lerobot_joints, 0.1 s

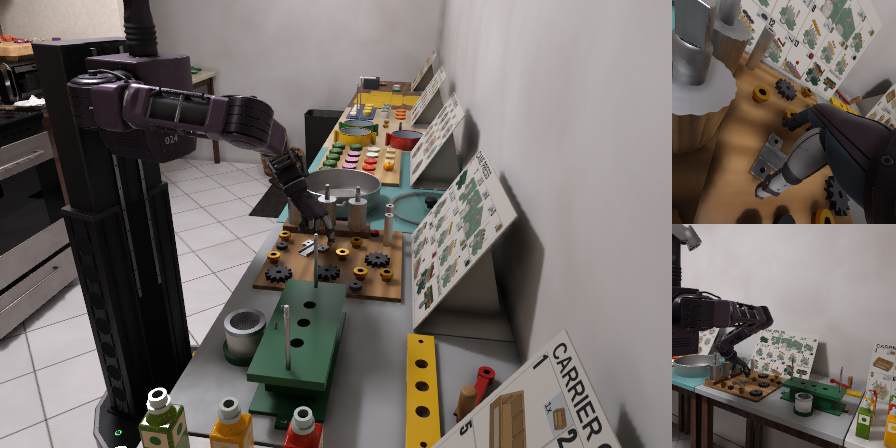R joints 89 -9 -124 99 52 -81 135, 419 114 869, 0 0 -100, 98 -22 0, 81, tips 13 -9 104, 20 85 106, 6 88 105, -8 33 55, -18 33 50. Torso joints 706. Base. Camera 874 -845 1408, -35 83 -43, 92 39 2
{"j1.pos": 88.6, "j2.pos": -9.0, "j3.pos": -124.0, "j4.pos": 98.9, "j5.pos": 51.9, "j6.pos": -80.7, "j7.pos": 134.8, "grip.pos": 100, "thumb_x.pos": 12.7, "thumb_y.pos": -8.8, "thumb_z.pos": 103.5, "index_x.pos": 19.8, "index_y.pos": 84.9, "index_z.pos": 105.7, "middle_x.pos": 5.6, "middle_y.pos": 87.8, "middle_z.pos": 105.4, "ring_x.pos": -8.5, "ring_y.pos": 33.4, "ring_z.pos": 55.5, "little_x.pos": -18.1, "little_y.pos": 33.0, "little_z.pos": 50.2, "t1.pos": 705.7, "forward.pos": 0.0, "left.pos": 0.0, "turn_left.pos": 0.0}

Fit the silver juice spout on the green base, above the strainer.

{"j1.pos": 88.3, "j2.pos": -9.0, "j3.pos": -124.3, "j4.pos": 98.6, "j5.pos": 51.6, "j6.pos": -80.5, "j7.pos": 134.8, "grip.pos": 100, "thumb_x.pos": 12.9, "thumb_y.pos": -9.3, "thumb_z.pos": 103.6, "index_x.pos": 19.9, "index_y.pos": 87.4, "index_z.pos": 104.3, "middle_x.pos": 5.5, "middle_y.pos": 88.0, "middle_z.pos": 105.4, "ring_x.pos": -8.5, "ring_y.pos": 33.4, "ring_z.pos": 55.5, "little_x.pos": -17.9, "little_y.pos": 33.0, "little_z.pos": 50.3, "t1.pos": 705.7, "forward.pos": -0.1, "left.pos": 0.0, "turn_left.pos": 0.0}
